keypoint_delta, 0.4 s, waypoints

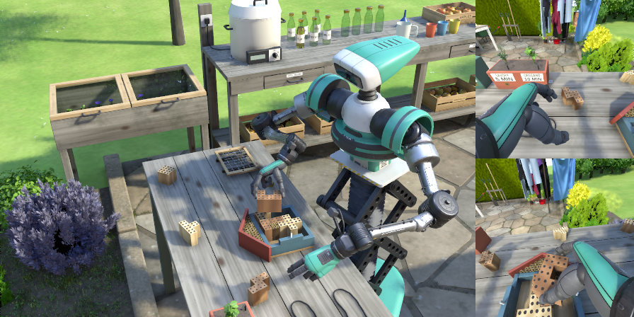R 74 1097 1543, -3 77 -64, -100 2 6, 85, tips 14 -5 125, 24 94 125, 6 95 125, -10 43 56, -22 42 51. L 160 1116 1180, -34 81 47, 81 1 58, 73, tips 15 -2 124, 24 -90 125, 6 -91 125, -10 -40 66, -21 -39 60. Base. Camera 1263, -2 52 86, 100 4 0

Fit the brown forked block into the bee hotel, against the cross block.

R553507419535499538571499475t501515502i499491501m500492500r500500500l501500500 L500500500504501503497501498t500500500i500500500m500500500r500500499l500500500 B500500500
